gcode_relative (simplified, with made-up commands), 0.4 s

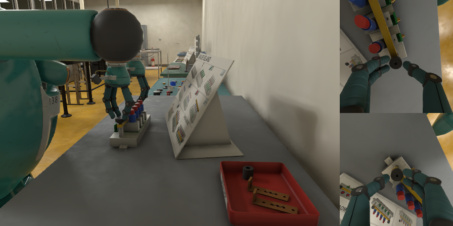R 338 -63 101, 0 1 -100, -59 80 1, 28, tips 0 -23 146, 12 22 146, -12 22 147. L 406 162 99, 0 -1 -100, -77 64 -1, 28, tips 0 23 146, 12 -22 147, -12 -22 147. Base. Camera 321 -855 317, 21 94 -27, 98 -22 -2

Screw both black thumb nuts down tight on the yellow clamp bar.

T1 G91 G1 X0.4 Y0.3 Z-0.3 A-0.5 B0.0 C50.5 S27.6
T2 G91 G1 X-0.2 Y-2.0 Z-0.3 A0.3 B0.4 C50.9 S27.7
